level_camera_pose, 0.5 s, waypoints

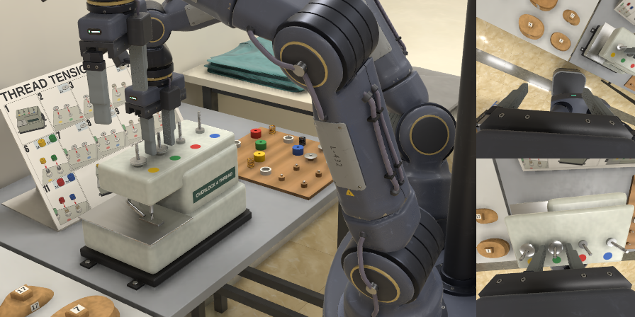R -162 596 1313, 0 100 0, 60 0 80, 40. L -166 378 982, 0 100 0, 28 0 96, 110. Base. Camera 808, -1 43 90, 100 3 0
R460649578500600500560500580040 L459594495500600500528500596110 B500500500

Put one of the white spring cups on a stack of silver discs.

R463635583499600500560501580035
